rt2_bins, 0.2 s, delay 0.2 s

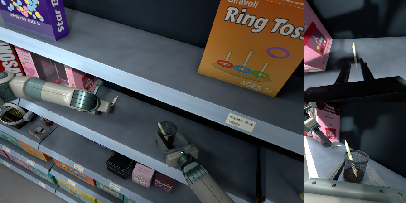R 710 -292 53, 68 68 -26, 71 -71 0, 79. L 715 28 55, 64 10 -76, 15 -99 0, 36. Camera 171 -382 752, 69 23 -69, 40 -91 11

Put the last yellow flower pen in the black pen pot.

0 128 128 128 128 128 128 114 132 129 120 129 132 128 190
